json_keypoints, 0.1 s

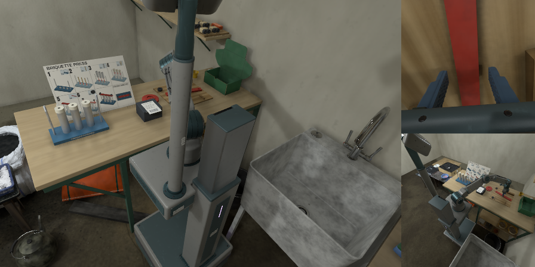R 629 -426 44, -4 -16 -99, 98 -22 0, 56. Base. Camera -500 478 866, 54 -54 -65, -63 -77 11
{"arm": {"points": [633.1, -406.7, 162.1, 591.5, -418.2, 43.9, 665.6, -434.7, 43.8]}, "base": [0.0, 0.0, 0.000]}

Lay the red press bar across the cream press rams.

{"arm": {"points": [632.0, -405.9, 148.8, 590.6, -418.4, 30.6, 664.7, -434.9, 30.7]}}
